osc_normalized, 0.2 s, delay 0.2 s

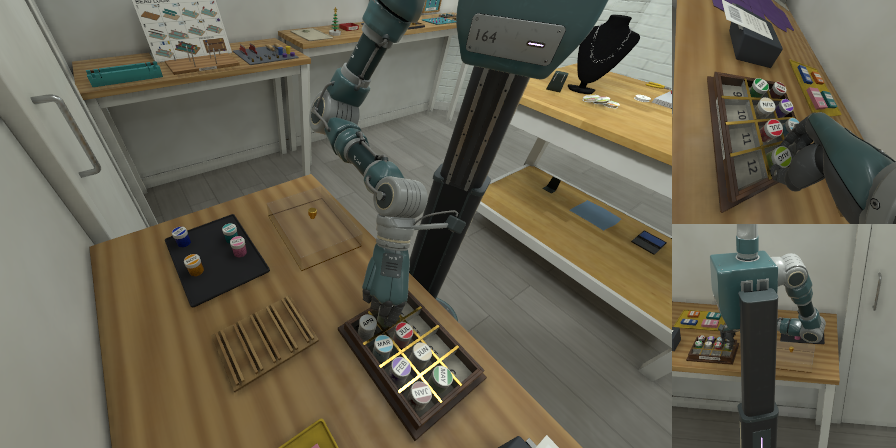R 400 17 51, -1 0 -100, 92 40 -1, 16, tips 15 25 124, 15 68 125, 7 45 63, -10 42 56, -21 42 51. Base. Camera 735 96 586, -61 -38 -69, -56 83 4

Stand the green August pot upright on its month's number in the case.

[0.000, 0.000, 0.000, 0.000, 0.000, 0.000, 0.66, 0.000, -0.044, 0.006, -0.006, 0.039, 0.006, 0.000, 0.000, 0.000, 0.000, 0.000, 0.000, 0.000, 0.000, 0.000, 0.000, 0.000, 0.000]
